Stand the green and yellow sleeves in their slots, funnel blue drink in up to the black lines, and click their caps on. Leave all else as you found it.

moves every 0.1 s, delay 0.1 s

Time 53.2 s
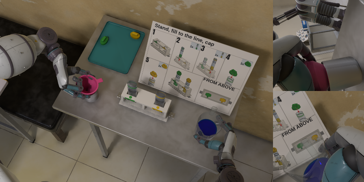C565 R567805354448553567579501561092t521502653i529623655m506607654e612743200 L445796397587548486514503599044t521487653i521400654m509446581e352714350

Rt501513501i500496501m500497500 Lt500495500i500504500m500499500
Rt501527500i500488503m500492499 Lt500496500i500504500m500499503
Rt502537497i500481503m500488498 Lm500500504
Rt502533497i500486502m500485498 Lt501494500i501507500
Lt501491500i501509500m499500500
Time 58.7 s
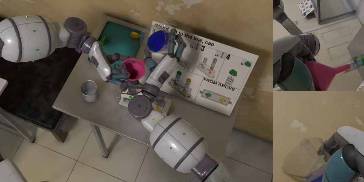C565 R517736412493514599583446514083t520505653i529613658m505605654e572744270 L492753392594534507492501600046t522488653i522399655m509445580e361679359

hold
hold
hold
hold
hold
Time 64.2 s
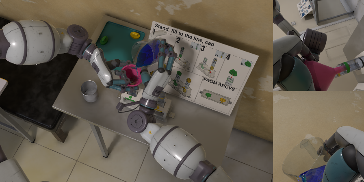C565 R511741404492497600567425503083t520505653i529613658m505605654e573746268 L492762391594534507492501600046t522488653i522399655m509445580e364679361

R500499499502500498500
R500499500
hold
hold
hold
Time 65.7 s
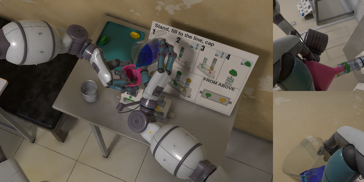C565 R511741404492495600565424502083t521505653i529613658m506605654e573746269 L492762391594534507492501600046t522488653i522399655m509445580e364679361

hold
hold
hold
hold
hold
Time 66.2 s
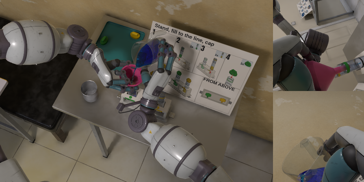C565 R511741404492495600565424501083t521505653i529613658m506605654e573746269 L492762391594534507492501600046t522488653i522399655m509445580e364679361

hold
hold
hold
hold
hold
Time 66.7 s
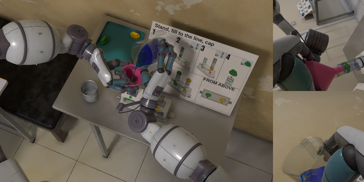C565 R511741404492495600565424501083t521505653i529613658m506605654e573746269 L492762391594534507492501600046t522488653i522399655m509445580e364679361

hold
hold
hold
hold
hold
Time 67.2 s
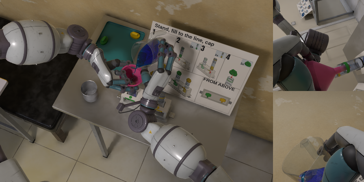C565 R511741404492495600565424501083t521505653i529613658m506605654e573746269 L492762391594534507492501600046t522488653i522399655m509445580e364679361

hold
hold
hold
hold
hold
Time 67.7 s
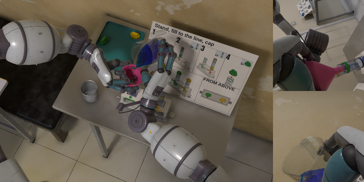C565 R511741404492495600565424501083t521505653i529613658m506605654e573746269 L492762391594534507492501600046t522488653i522399655m509445580e364679361

R500499499501500499500
hold
hold
hold
hold
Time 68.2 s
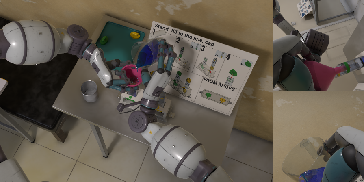C565 R511741404492494599564423501083t521505653i529613658m506605654e573746269 L492762391594534507492501600046t522488653i522399655m509445580e364679361

hold
hold
hold
hold
hold
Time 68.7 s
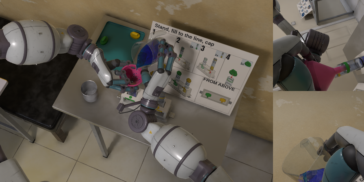C565 R511741404492494599564423501083t521505653i529613658m506605654e573746269 L492762391594534507492501600046t522488653i522399655m509445580e364679361

hold
hold
hold
hold
R499499500500500499500
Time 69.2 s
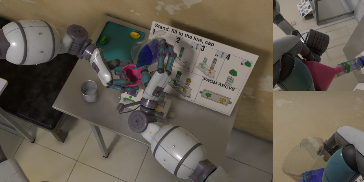C565 R511741404492494599564423501083t521505653i529613658m506605654e573746269 L492762391594534507492501600046t522488653i522399655m509445580e364679361

hold
R500499500500500500500
R501500500498500503500
R501501500496500505500
R500502500494500508500t503537497i499491501e501501498
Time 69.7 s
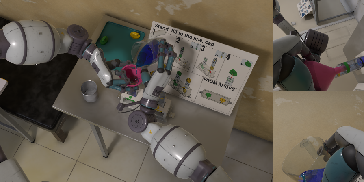C565 R511741404492496600566425502083t521505653i529613658m506605654e573746269 L492762391594534507492501600046t522488653i522399655m509445580e364679361

R501502500492500509500
R501501500494500507500
R501501500496500504500
hold
hold
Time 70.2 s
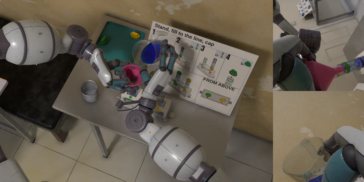C565 R512743405492506599574433510083t521505653i529613658m505605654e573747267 L492762391594534507492501600046t522488653i522399655m509445580e364679361

hold
hold
hold
hold
hold
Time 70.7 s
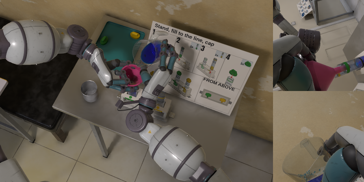C565 R512743405492506599574433510083t521505653i529613658m505605654e573747267 L492762391594534507492501600046t522488653i522399655m509445580e364679361

hold
hold
R499498499504500496500
R498496499507500492500
R499496499507500492500e499495504
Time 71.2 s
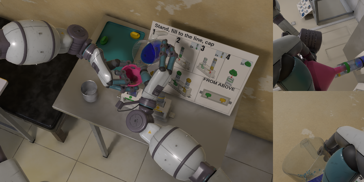C565 R511742404492501600570428506083t521505653i528613658m505605654e573747268 L492762391594534507492501600046t522488653i522399655m509445580e364679361

R499497499506500493500e499494504
R500498499505500495500
R499499500504500497500
R500499500502500498500
hold
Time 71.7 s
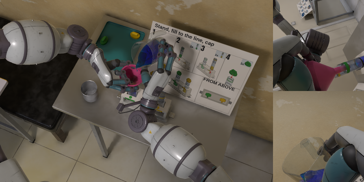C565 R511741404492494599564423500083t521505653i528613658m505605654e572745269 L492762391594534507492501600046t522488653i522399655m509445580e365678361

hold
hold
R500499500499500501500
R500500500498500502500
R500501500495500505500
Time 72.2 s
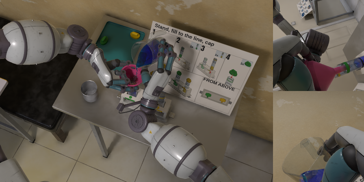C565 R511741404492495600564423501083t521505653i528613658m505605654e573745269 L492762391594534507492501600046t522488653i522399655m509445580e365678361

R501502500493500509500e502503497
R501502500493500509500
R501501500494500507500
hold
R500500500499500501500
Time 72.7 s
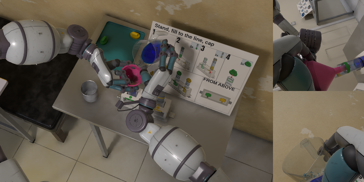C565 R512742405492505600573433509083t521505653i528613658m505605654e573747267 L492762391594534507492501600046t522488653i522399655m509445580e364679361

hold
hold
Rt502537497i501491501
hold
hold
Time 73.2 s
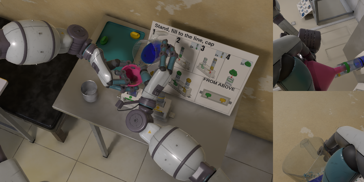C565 R512743405492505600573433509083t521505653i529613658m505605654e573747267 L492762391594534507492501600046t522488653i522399655m509445580e364679361

hold
R500499500
hold
hold
hold
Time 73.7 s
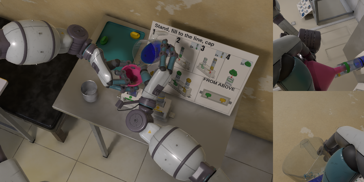C565 R512743405492505600573433509083t520505653i529613658m506605654e573747267 L492762391594534507492501600046t522488653i522399655m509445580e364679361

hold
hold
hold
hold
hold
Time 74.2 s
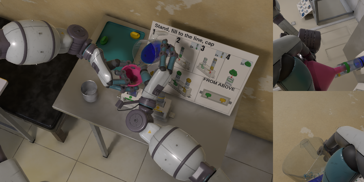C565 R512743405492505600573433509083t520505653i529613658m506605654e573747267 L492762391594534507492501600046t522488653i522399655m509445580e365679361

R500490500 L500491500
R500481499t504537497e504491503 L500482500
R502476498e507487502 L502477499
R505478497501500499500e509489499 L506478497
R516483494e515491493 L516484494
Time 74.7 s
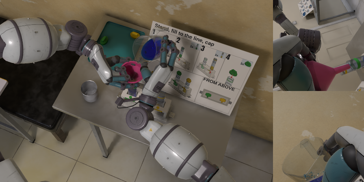C565 R512735404492505600573433509083t520505653i529613658m506605654e575744268 L493755391594534507492501600046t522488653i522399655m509445580e362679359

R527490490e520493486 L526491490499500499500
R533495488501500499500e523494481 L533497488
R534496488e523494480 L534498488
R533498487501500499500e522495480 L533499487
R531498487502500499500e520495480 L531499488
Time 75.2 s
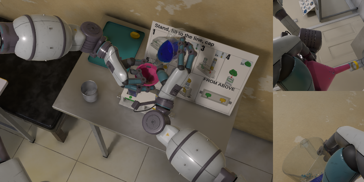C565 R527731399492504600572431508083t521505653i529613658m506605654e585740260 L508751386594534507492502600046t522488653i522399655m509445580e371672364

R527502489 L527502489
R522505491501500499500e509508481 L522506491
R514510494t505537497e501519484 L513511495
R506514497501500499500 L505514498
R501516499 L501516500
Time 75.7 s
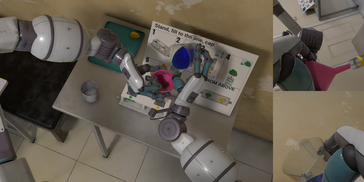C565 R539735394492502600571430507083t521505653i529613658m506605654e592745249 L520756381594534507492502600046t522488653i522399655m509445580e383670370

R499514500501500499500 L499516500
R499514500 L499515500
R500512500 L500512500
L500506499
R500501499 L500502499
